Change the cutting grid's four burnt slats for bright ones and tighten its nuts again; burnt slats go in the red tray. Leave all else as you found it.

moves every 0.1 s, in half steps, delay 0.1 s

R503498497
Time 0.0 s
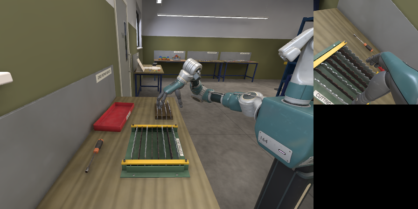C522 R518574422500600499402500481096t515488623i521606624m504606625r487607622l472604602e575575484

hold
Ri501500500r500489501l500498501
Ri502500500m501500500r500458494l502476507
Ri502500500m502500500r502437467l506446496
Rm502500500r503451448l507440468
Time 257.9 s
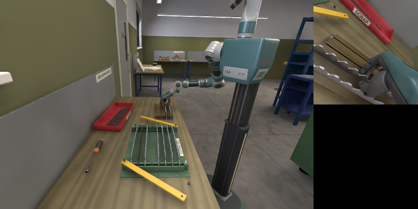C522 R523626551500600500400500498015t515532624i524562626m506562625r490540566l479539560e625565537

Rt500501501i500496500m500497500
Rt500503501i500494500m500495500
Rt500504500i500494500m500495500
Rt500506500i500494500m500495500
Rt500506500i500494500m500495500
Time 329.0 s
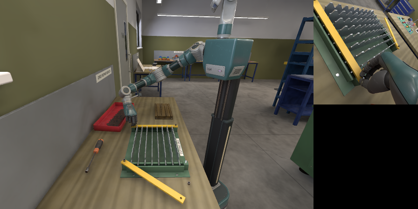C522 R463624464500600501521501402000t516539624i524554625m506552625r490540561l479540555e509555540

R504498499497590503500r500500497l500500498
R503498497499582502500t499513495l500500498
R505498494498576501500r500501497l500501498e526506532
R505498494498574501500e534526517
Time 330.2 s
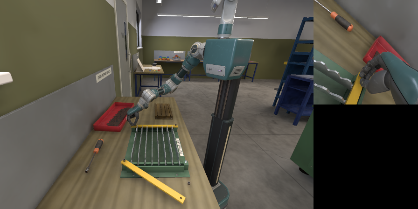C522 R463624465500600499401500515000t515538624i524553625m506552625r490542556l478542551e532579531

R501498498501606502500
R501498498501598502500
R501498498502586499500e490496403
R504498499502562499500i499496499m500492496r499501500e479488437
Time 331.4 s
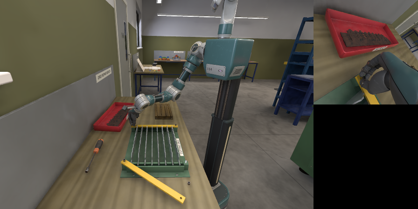C522 R463624465500600500445500584003t514536624i524554625m507554626r489543556l478542551e532582505

R502498499500488500500t500498500i500503500m500503500
R504498499500462500500t500495500i500507500m500507500r500499501l500499501
R504498499502434499500t501491500i500509500m500511499r500500503
R504500501501414498500t501494500m500510499r500499504l500499504e497492597
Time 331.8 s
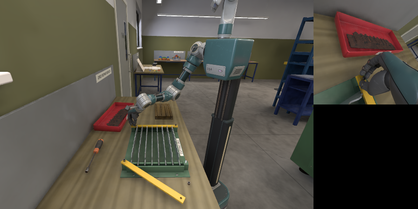C522 R462624465500600500425499566015t514531624i524561625m507562625r490542557l478541551e533582514

R504500501501402498500t501498500m500504500
R504500501499398498500r501497504l501499506
R504498499499398498500m500498500r501498504
R504498499499398498500l501499504e471442600
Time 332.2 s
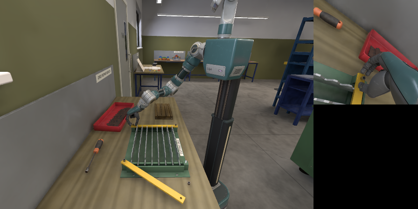C522 R463624465500600501400500498021t515529624i524564625m507566625r490540563l478539557e530576536

R504498499499398498500r500500502
R502498499498400499500r500500502
R502498499498404499500
R501498502498414499500
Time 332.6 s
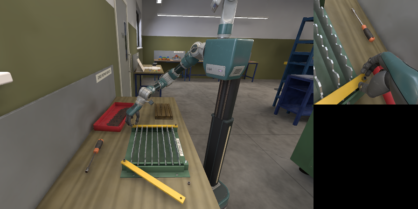C522 R464624464500600501435501424021t515529624i524565625m507565625r491540565l479539559e522562551

R499498502500422500500
R501498502500426500500
R500496500499426498500
R502496499499422498500
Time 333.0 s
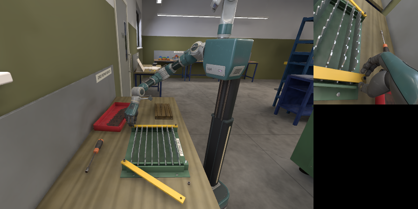C522 R463624464500600501485501401021t515529624i524565625m507565625r491540565l479539559e514553551

R503498497499416498500
R501498498499410498500
R501498498500402500500
R504498499500398500500
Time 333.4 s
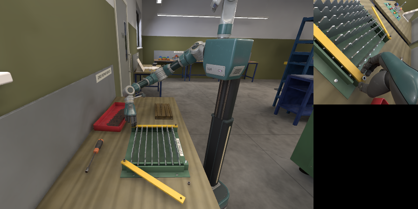C522 R463624464500600500552500414021t515529624i524565625m507565625r491540566l479539559e507554537

R504498501502396499500
R502498501502398499500
R502498499502400499500
R504498499504408501500
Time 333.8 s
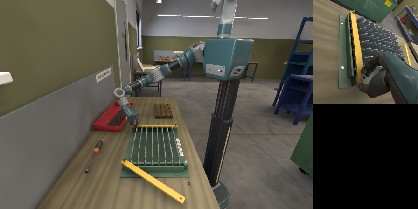C522 R463624464500600499596499472021t515529624i524565625m507565625r491540566l479539559e500551515

R502498501504418501500
R503498503502446501500
R502498501502478501500
hold
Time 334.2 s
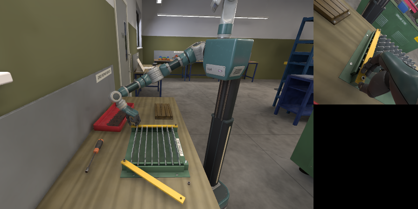C522 R463624464500600500600500504021t515529624i524565625m507565625r491540566l479539559e499548505

hold
R504498499500494500500t500501500i500499500
R504498499500488500500t500505500i500495500m500496500
R504500499500486500500
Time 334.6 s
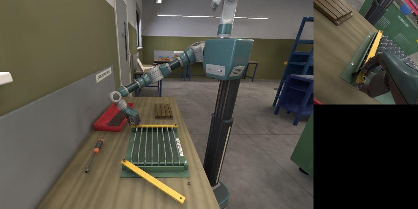C522 R463625464500600500600500510015t515532624i524562625m507563625r491540566l479539559e499548503

R504500501500488500500t500505500i500495500m500496500
Rt500504500i500495500m500496500
Rt500504500i500495500m500496500
R504498501501502502500t500504500i500495500m500495500
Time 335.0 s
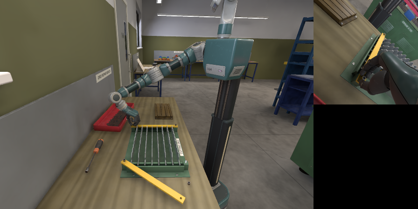C522 R463625464500600500599500514006t515536625i524556625m507558625r491540566l479539559e499548502

R504498501501510502500t499500500i500495500m500495500
R504500501500538500500t500499500i499495500m500498500e500500521
R504500501500568500500t500507498i499498499m499499499
R504500501498588501500t501513496i498498498m499498498r500501498l500501498
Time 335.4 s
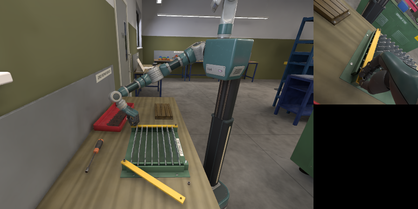C522 R463625464500600501599500487003t515536625i524552626m506556625r491540566l479539559e499549508

R504500499498600501500t502517494i499497497m499495497r500500497l501500497
R506500498498606501500t503514495i499496498l501500497e527522607
R506498498499606502500t503513495i499495498r499500497l501501498
R505498496499606502500r499500497l500500498
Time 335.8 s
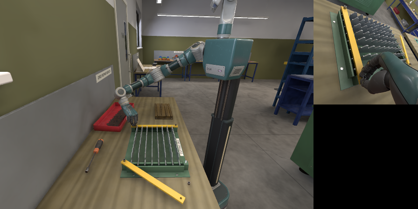C522 R463624465500600502554501416000t515539624i524552625m505555625r490540562l479540556e504553531

R505498496497604503500m500495498r500500497l500500498
R505498496497596503500r500501497l500500498
R503498497496588501500
R503498495498582501500t502512496m500494497r500501498l500501498
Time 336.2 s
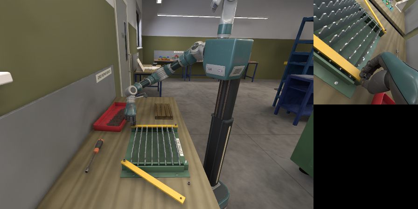C522 R463624464500600501495501400000t515539624i524552624m505555625r490541559l479540554e513554548

R503498495499576502500
R503498495499574502500t502511497i499496499m500496498r500501498l500501498e532524518
R503498495498576501500t502513496m500496498
R503498495500584500500l500501499e546558486
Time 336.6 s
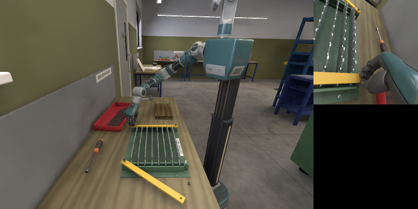C522 R463624464500600500442500418000t514539624i524552625m506555624r490542557l478541551e519558552

R503500495501594502500t503514495i498495498m500494497r499501499
R501500496501602502500
R501500498501606502500
R501500498501608502500
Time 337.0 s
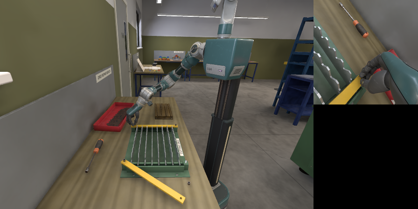C522 R463624464500600500402500478000t514539624i523552625m506555625r490542556l478542551e529573542

R499500498501608502500
R500500500501606502500e513536388
R500500500502604501500
R500500500502596499500
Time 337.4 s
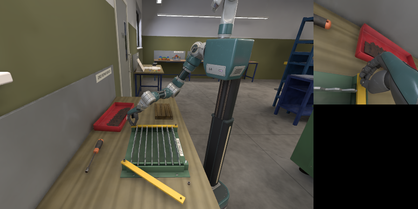C522 R463624464500600499415500553000t514539624i523552625m506555625r490542556l478542551e533582518

R502500499502586499500e489498407
R504500501502560499500
R504500501502526499500e489492476
hold
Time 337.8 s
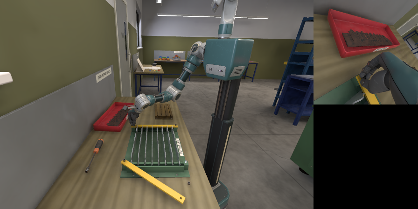C522 R463624464499600500446500584000t514539624i523552625m506555625r490542556l478542551e532582506

hold
Rt504513496i499495498r500501500
R502498501t502506498i500498499m500497499
Rt499500500i499500500m500501500r500499500
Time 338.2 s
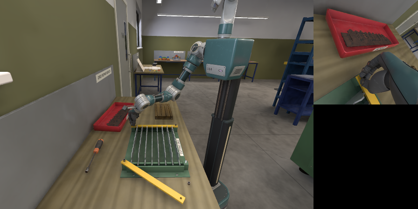C522 R463624464500600500446500584000t514539624i523553625m506555625r490543556l478542551e531581506

Rt499499500i500501500r500499500
R502496501t500499500i500502500m500502500
R504496501500496500500t500499500i500502500m500502500
R504498501500488500500t500498499i500503500m500504500
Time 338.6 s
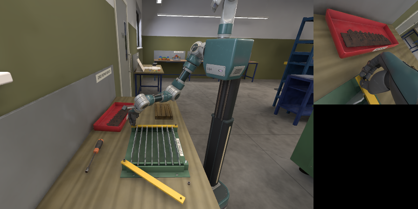C522 R462624465500600500444500583006t514535625i523555625m506558625r490542556l478542551e531581506

R504500499502462499500t501493499i500511500m500508500r500498502l500500502
R504500499502434499500t501491500i500512500m500506501r500499506l500499503
R504498501499412498500t501495500i500507500r500499505l500499503e499492601
R504498501499398498500m501501500l501498505
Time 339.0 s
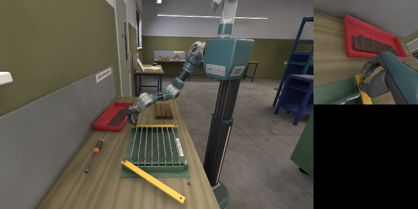C522 R462624465500600500414500552022t515528624i523566625m506564626r490540561l478541554e532581520

R504500499499394498500i500499500r500500502
R503500497499394498500r500500502l501499504e480452608
R503498497499392498500r500500502
R504498499499394498500r500500502
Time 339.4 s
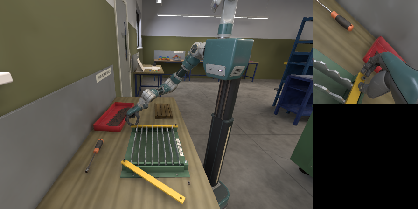C522 R463624464501600501403501475021t515528624i523565625m507565625r490540563l479539559e528572543

R504496499498400501500r500500502
R502498499498408499500r500500502
R500496500498416499500
R498496501498422499500
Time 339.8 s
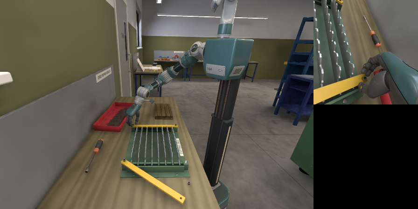C522 R464624464500600501443501418021t515528624i523565625m507565625r490540566l479539559e519558552

R500496500500424500500
R500496500500426500500
R502498499499420498500
R503498497499412498500
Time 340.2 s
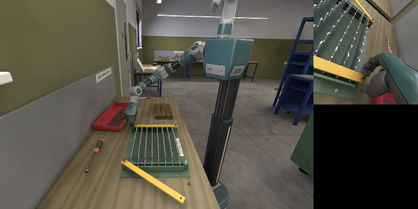C522 R463624464500600501505501400021t515528624i523565625m507565625r490540566l479539559e512553548

R503498497499410498500
R503498497500416500500
R504498499500442500500
R504496499500474500500
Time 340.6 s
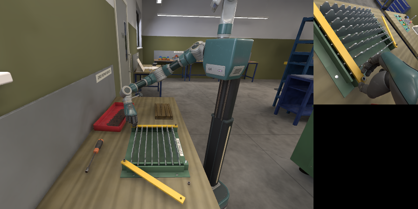C522 R464624464500600500553500415021t515528624i523565625m507565625r490540566l479539559e506554535

R502498501
hold
hold
hold
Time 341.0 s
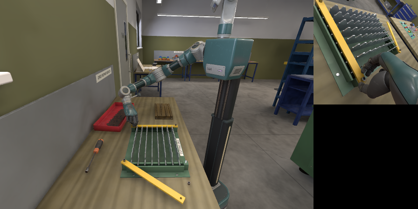C522 R463624464500600500554500416021t515528624i523565625m507565625r490540566l479539559e506554534

hold
R502498499
hold
R502498499
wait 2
R502500499500490500500t500502500i500498500m500497500
R502500499500482500500t500504500i500496500m500495500
R504500499502478499500
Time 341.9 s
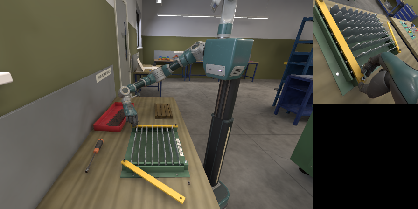C522 R463624464500600500558500418019t515529624i523564625m507563625r490540566l479539559e505554532

R504500499502478499500t500503500i500496500m500495500
Rt500503500i500501500m500495500
Rm500495500
R502500501501502502500t500503500m500495500
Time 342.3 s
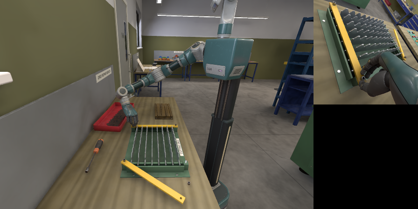C522 R463624464500600500567500426010t515534624i523561625m507557625r490540566l479539559e504553529

R502500501501508502500t500503500m500495500
R504500501500534500500t500503500m499500500
R504500501500562500500t500499500m500499499
R504500501499584502500t501505499i500499500m500498499r500500499e531502576
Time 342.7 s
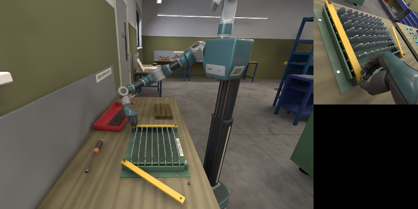C522 R463624464500600501553501415007t515535624i523562625m506553625r490540566l479539559e507554536

R504500499499596502500t501510497i500496499m500494498r500500497l500500498
R504500499498592501500t502514496i500495499m499492497l501500497
R506500498498584501500t501512496r500500497
R505500496498576501500t501511496i499496499m499492497r500500497l501501498e531514533
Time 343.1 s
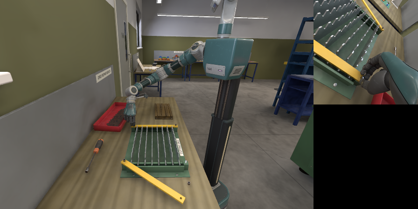C522 R463624464500600501482501402001t516539624i524558624m506551625r490540563l479539557e513553550

R507498494498572501500t500511496l501500498
R506498492499574502500i499496499m500497499r500500497l500500498e535534506
R506498492499576502500t501511496i499495498m500501500l500500498e539546492
R504498493499586502500t502512496m501503502r500501497l500500498
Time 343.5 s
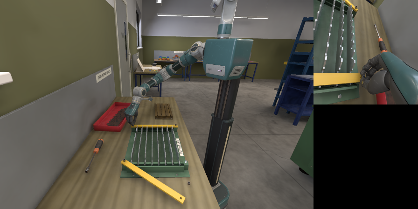C522 R463624465500600501433501425000t514539623i523558624m506545622r490540560l479540554e521560552

R503498491499596502500
R502498491499602502500t504512496i499495499r500501498l500501498
R502498491499602502500
R500498492499602502500
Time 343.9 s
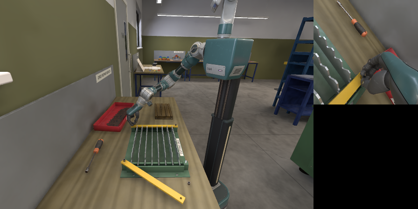C522 R463624465500600500402500480000t513540623i523558624m506545623r490541557l479540552e530575539

R498498492501604502500i499494498r500501499l500501499e514542394
R498498492501602502500e505528390
R498498494501598502500e501518391
R498498494501588502500m500504502r499501499
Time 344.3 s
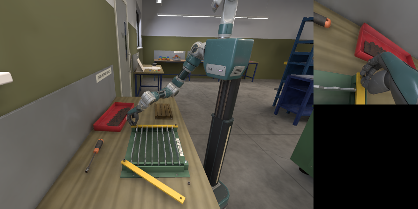C522 R463624465500600500415500552000t513540623i523558625m506545623r490542556l478541551e533582517

R496498495501576502500e486494419
R497498497501546502500
R498498499501518502500t505512496i499492497m500502502r500501500
hold
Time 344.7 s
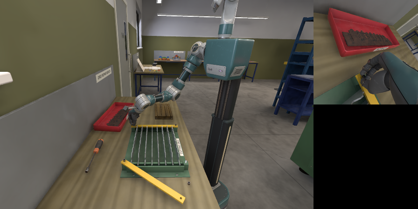C522 R463625464500600500445500584000t514540623i523558625m506546623r490543556l478542551e531581506

Ri499493497m500497498
hold
R498488499
R498478499
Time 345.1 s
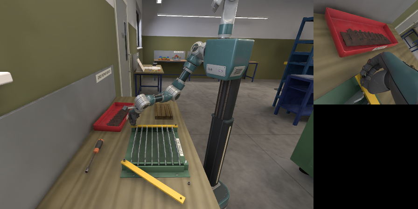C522 R463624465500600500446500584000t515539624i524557624m506546623r490543556l478542551e531581506

R498478499
Rt499507498i500501501m500499500
Rt499507497i500500501m500498499
Rt497498502i501502502m500504502r500497510l501497509
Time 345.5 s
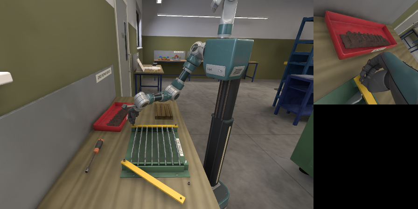C522 R462622465500600500446500584000t518544622i523556624m506546623r490543556l478542551e530581506

Rt497499502i500499501
Ri500497501
Rt498493500i500501500m500509501
Rt498488500i500507500m500514501
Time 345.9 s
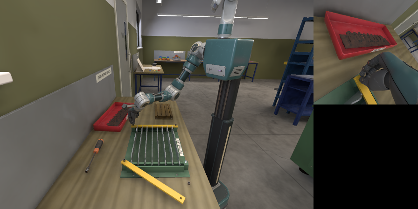C522 R462622465500600500446500584000t517543624i524555626m506549624r490540566l479538560e530581506

Rt499487500i500510500m500514501
hold
Rt500496500
hold
